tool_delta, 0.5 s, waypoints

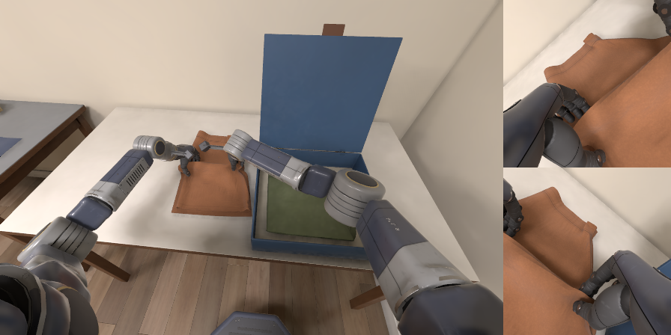R -64 578 528, -8 100 1, 0 -1 100, 2, tips 18 33 124, 21 50 125, 8 49 125, -13 47 121, -28 87 110. L -237 612 548, 7 100 -1, -28 1 -96, 56, tips 15 -11 124, 21 -83 126, 4 -83 125, -13 -83 121, -28 -84 109. Base. Head 5 48. Camera 1442, 0 75 67, 100 0 0

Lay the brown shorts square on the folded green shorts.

R501500499500500500498t503541478i497475487m497489494r500501500l501502500 L502506502500500500501t500500500i500500500m500500500r500500500l500500500 B500500500
